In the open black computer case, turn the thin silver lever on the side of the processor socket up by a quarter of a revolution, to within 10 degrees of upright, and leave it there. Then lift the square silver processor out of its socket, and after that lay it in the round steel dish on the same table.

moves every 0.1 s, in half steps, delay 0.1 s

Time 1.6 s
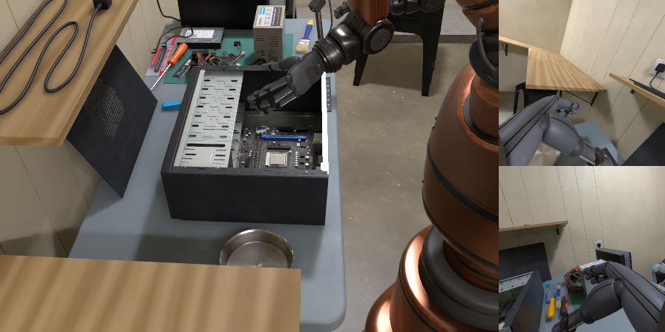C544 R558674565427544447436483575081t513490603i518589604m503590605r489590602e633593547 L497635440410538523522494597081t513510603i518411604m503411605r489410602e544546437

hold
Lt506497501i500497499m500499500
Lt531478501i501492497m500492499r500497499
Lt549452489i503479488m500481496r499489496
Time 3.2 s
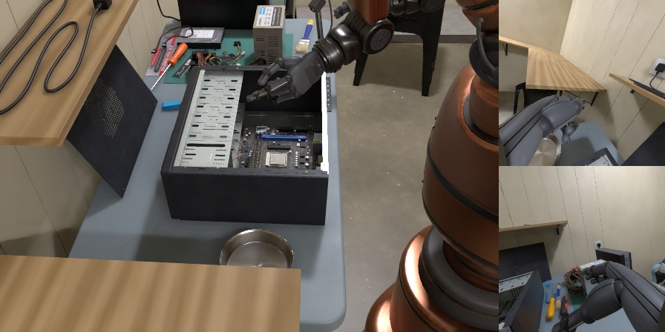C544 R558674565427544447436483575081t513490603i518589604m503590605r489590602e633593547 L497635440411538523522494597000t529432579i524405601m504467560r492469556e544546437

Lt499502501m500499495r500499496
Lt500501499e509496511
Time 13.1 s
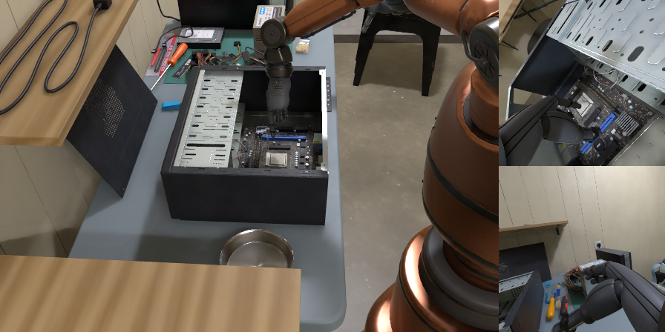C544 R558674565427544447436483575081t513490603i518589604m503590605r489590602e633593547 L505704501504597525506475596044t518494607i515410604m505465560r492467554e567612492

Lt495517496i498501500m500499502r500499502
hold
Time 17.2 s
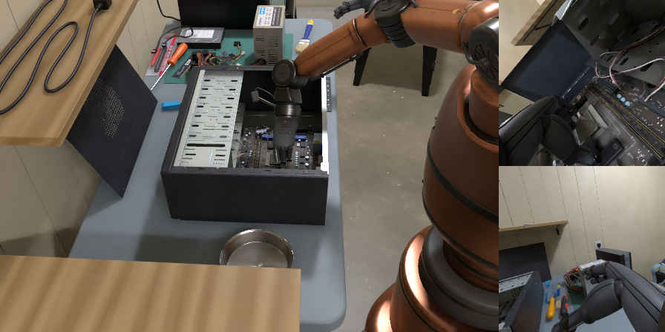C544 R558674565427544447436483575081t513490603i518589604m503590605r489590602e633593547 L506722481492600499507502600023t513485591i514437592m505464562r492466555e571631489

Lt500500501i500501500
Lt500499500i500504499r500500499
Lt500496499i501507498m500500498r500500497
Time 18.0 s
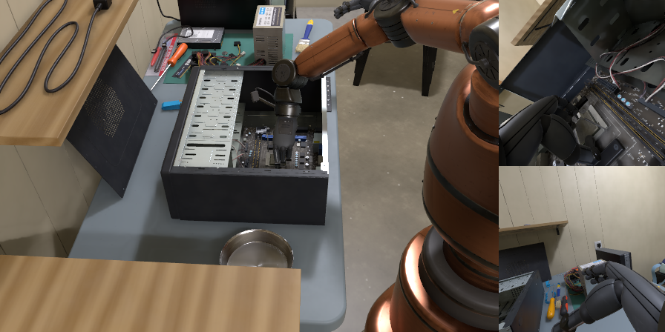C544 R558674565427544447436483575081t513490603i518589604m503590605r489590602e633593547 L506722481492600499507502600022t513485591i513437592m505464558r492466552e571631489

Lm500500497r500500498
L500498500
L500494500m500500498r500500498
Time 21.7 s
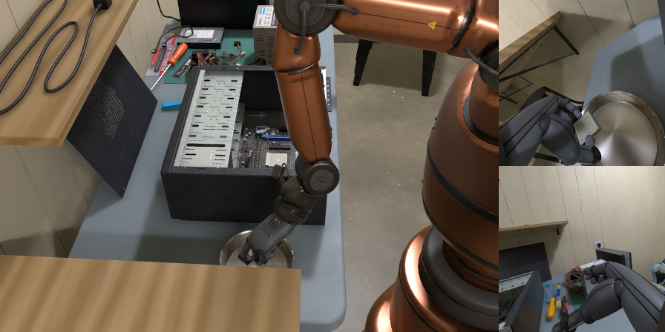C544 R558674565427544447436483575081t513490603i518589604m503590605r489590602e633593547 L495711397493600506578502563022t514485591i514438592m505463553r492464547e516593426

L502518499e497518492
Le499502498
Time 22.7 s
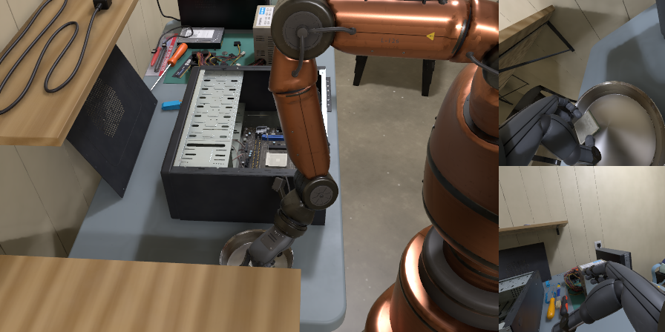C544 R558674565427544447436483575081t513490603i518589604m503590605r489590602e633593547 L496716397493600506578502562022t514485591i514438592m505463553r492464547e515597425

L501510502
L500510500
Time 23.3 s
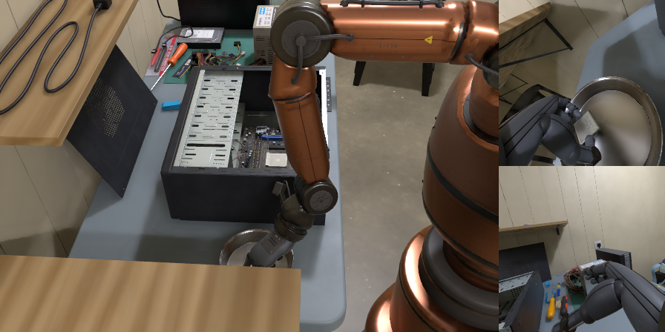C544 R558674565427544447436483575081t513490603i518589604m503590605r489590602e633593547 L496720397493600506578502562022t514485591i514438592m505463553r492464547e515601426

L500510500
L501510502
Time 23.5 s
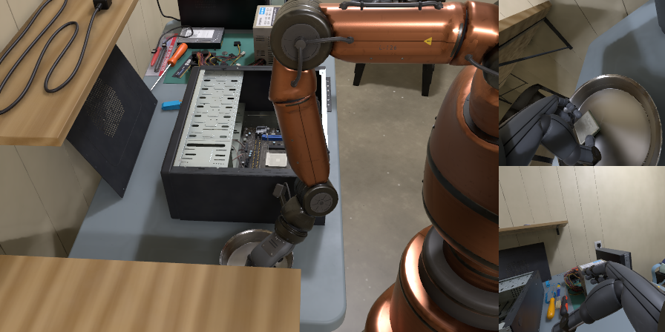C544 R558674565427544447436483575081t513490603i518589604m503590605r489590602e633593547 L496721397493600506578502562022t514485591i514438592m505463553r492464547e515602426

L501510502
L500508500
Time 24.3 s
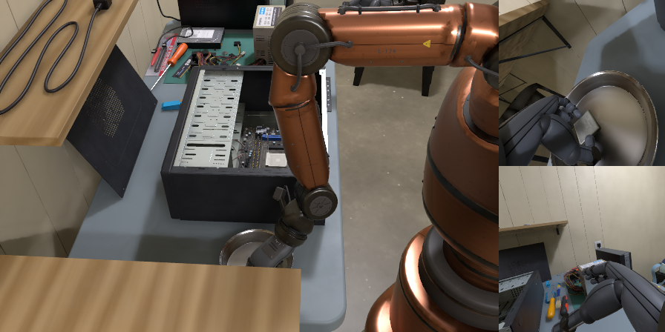C544 R558674565427544447436483575081t513490603i518589604m503590605r489590602e633593547 L496723397493600506578502562022t514485591i514437592m505463553r492464547e515604426

hold
hold
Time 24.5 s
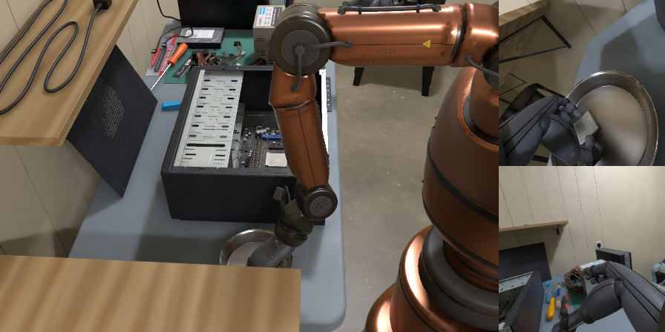C544 R558674565427544447436483575081t513490603i518589604m503590605r489590602e633593547 L496723397493600506578502562022t514485591i514437592m505463553r492464547e515604426

Lt501493498i500509497
Lt500497499i500504499
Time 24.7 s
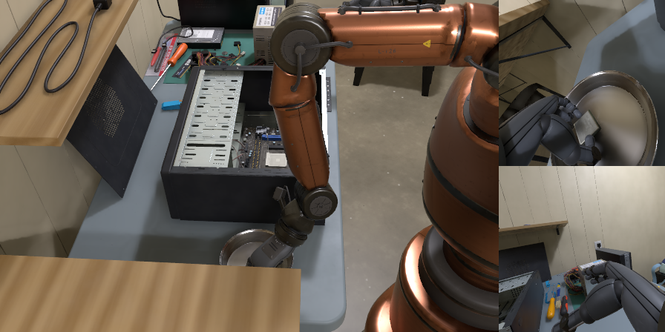C544 R558674565427544447436483575081t513490603i518589604m503590605r489590602e633593547 L496723397493600506578502562022t514485591i514437592m505463553r492464547e515604426

Lt500501500i500499500
Lt499503500i501497500
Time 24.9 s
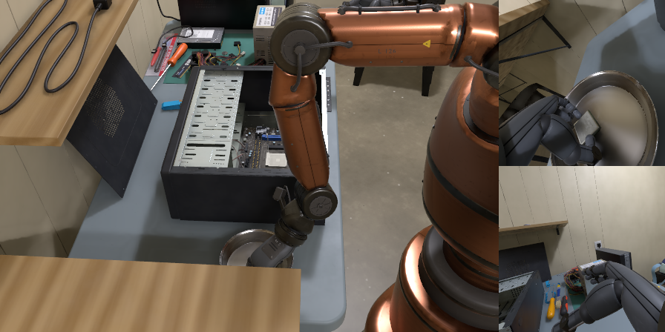C544 R558674565427544447436483575081t513490603i518589604m503590605r489590602e633593547 L496723397493600506578502562022t514485591i514437592m505463553r492464547e515604426

Lt500505500i500495500
Lt499508503i499491503m500501503r500501503
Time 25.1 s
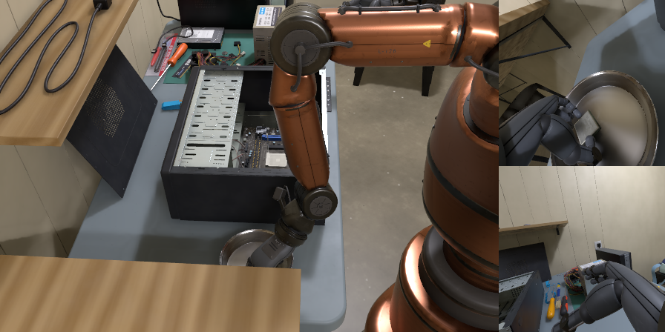C544 R558674565427544447436483575081t513490603i518589604m503590605r489590602e633593547 L496723397493600506578502562025t514486591i514436592m505463553r492464547e515604426

Li499493502m500500505r500502505
Lt500506503m500500506r500502507
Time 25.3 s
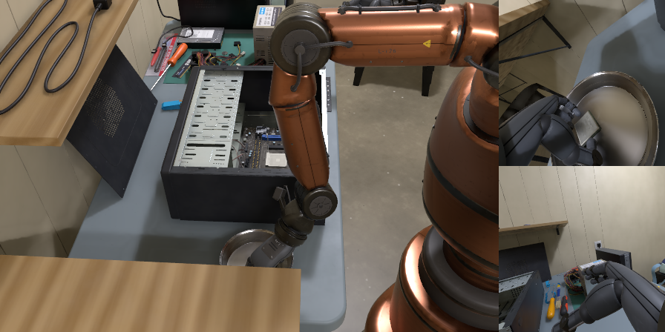C544 R558674565427544447436483575081t513490603i518589604m503590605r489590602e633593547 L496723397493600506578502562031t514490592i513430594m505463555r492465549e515604426

Lt499505502i499498500m500500505
L503504500t500505502m500500505r500500504
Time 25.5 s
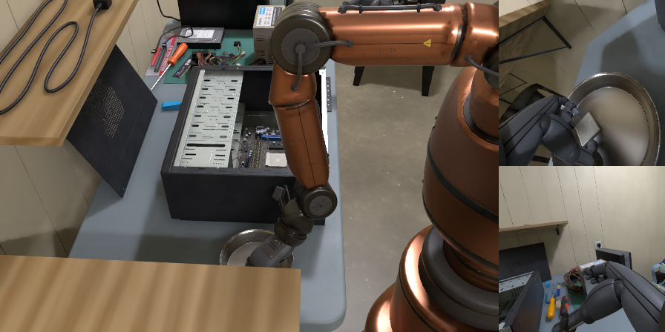C544 R558674565427544447436483575081t513490603i518589604m503590605r489590602e633593547 L495723397493600506578502562033t514491593i513428594m505463559r492466553e515604426

Lt499505501
L503498500t499505501
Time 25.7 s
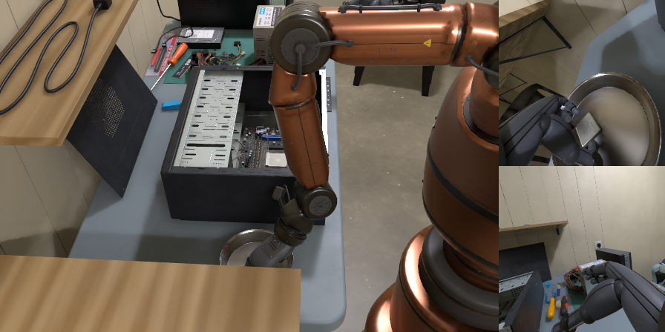C544 R558674565427544447436483575081t513490603i518589604m503590605r489590602e633593547 L495723397493600506578502562034t513492593i512428594m505463562r492466555e515604426

L503488500t499505501
L503468500500500500500
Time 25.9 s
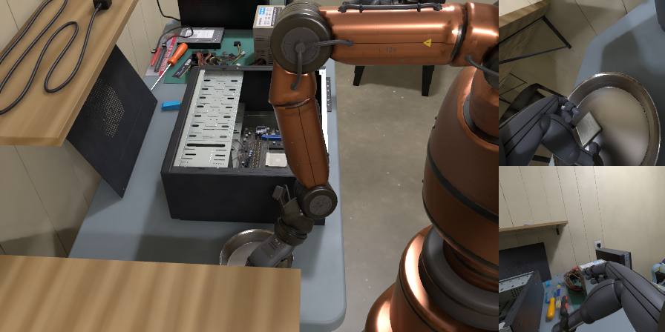C544 R558674565427544447436483575081t513490603i518589604m503590605r489590602e633593547 L496722397493600506578502562038t513496594i512428594m505463562r492466555e515603426

L503448500t500499500
L506436501499496511500t500497499
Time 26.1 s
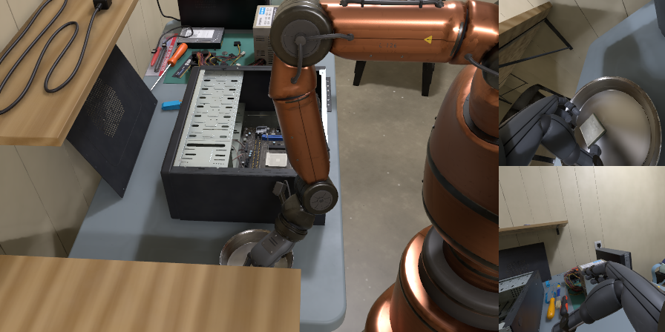C544 R558674565427544447436483575081t513490603i518589604m503590605r489590602e633593547 L496716397493600506578502562039t513496594i512428594m505463562r492466555e515597426

L508430501498490524500
L513430500496488531500
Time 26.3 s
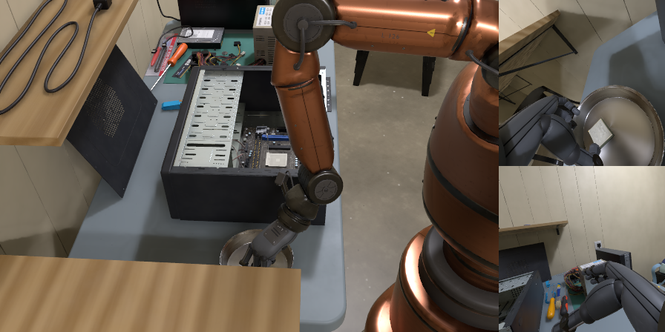C544 R558674565427544447436483575081t513490603i518589604m503590605r489590602e633593547 L497709398485599505576509565036t513494593i512428594m505463562r492466555e516592428

L517430502497486532500e506474508
L522432503497486532500e506484508
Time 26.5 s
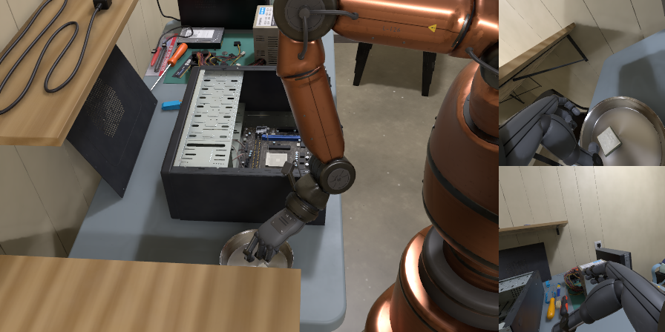C544 R558674565427544447436483575081t513490603i518589604m503590605r489590602e633593547 L498701398473596502571518568036t513493593i512428594m505463562r492466555e517589429

L526436505496488534500e504490515
L528448506496490528500
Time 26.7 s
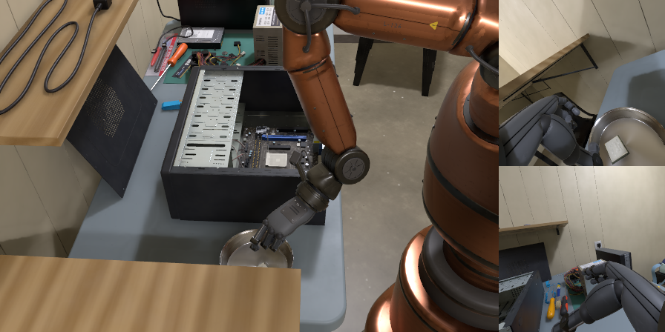C544 R558674565427544447436483575081t513490603i518589604m503590605r489590602e633593547 L500694398461592499565528571036t513493593i512428594m505463562r492466555e517588430

L524464504499492521500
L514480502500494513500
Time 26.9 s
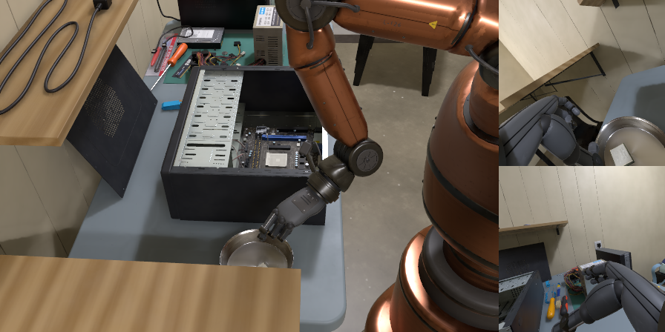C544 R558674565427544447436483575081t513490603i518589604m503590605r489590602e633593547 L502690399455589498561532572036t513493593i512428594m505463562r492466555e517588431

L506494501
hold
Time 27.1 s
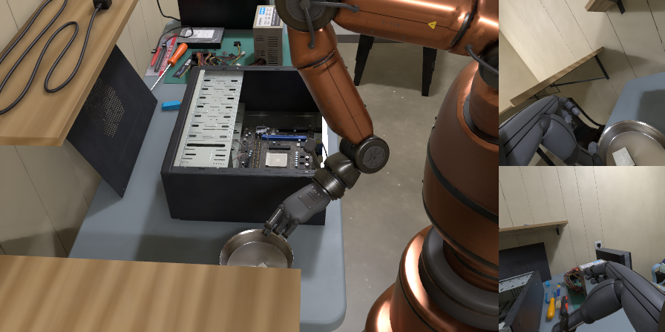C544 R558674565427544447436483575081t513490603i518589604m503590605r489590602e633593547 L503688399452588497558535573036t513493593i512428594m505463562r492466555e517588432

hold
hold
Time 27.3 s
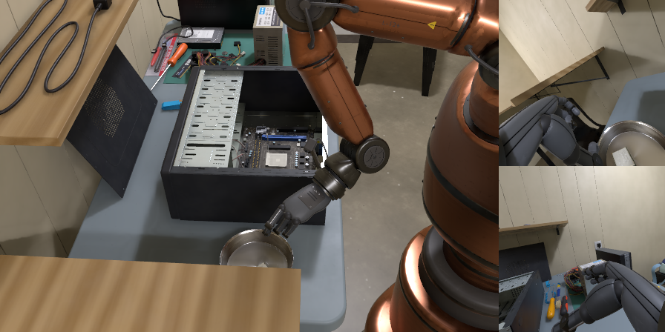C544 R558674565427544447436483575081t513490603i518589604m503590605r489590602e633593547 L503688399452588497558535573036t513493593i512428594m505463562r492466555e517588432

hold
hold
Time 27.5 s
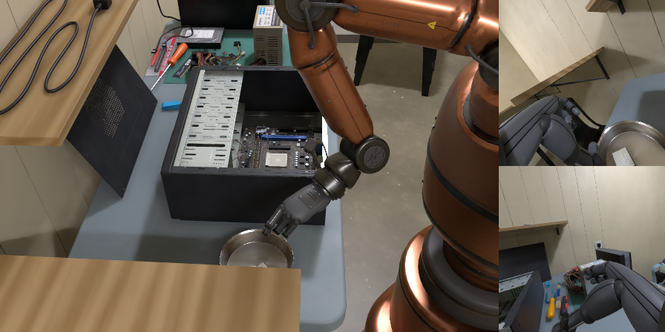C544 R558674565427544447436483575081t513490603i518589604m503590605r489590602e633593547 L503688399452588497558535573036t513493593i512428594m505463562r492466555e517588432

hold
hold
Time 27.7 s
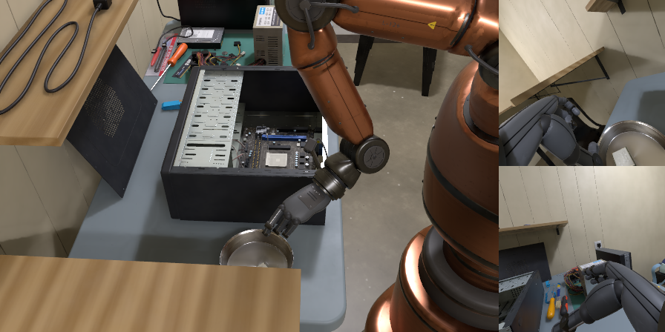C544 R558674565427544447436483575081t513490603i518589604m503590605r489590602e633593547 L503688399452588497558535573036t513493593i512428594m505463562r492466555e517588432

hold
hold
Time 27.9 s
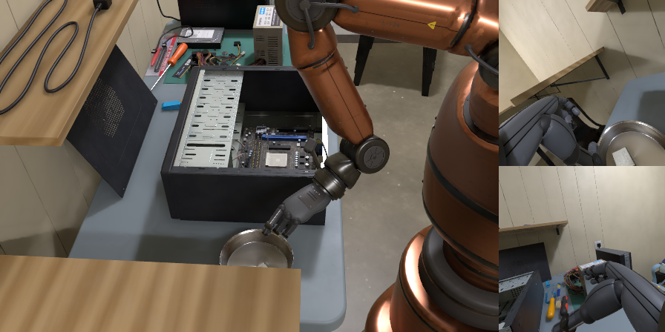C544 R558674565427544447436483575081t513490603i518589604m503590605r489590602e633593547 L503688399452588497558535573036t513493593i512428594m505463562r492466555e517588432

done
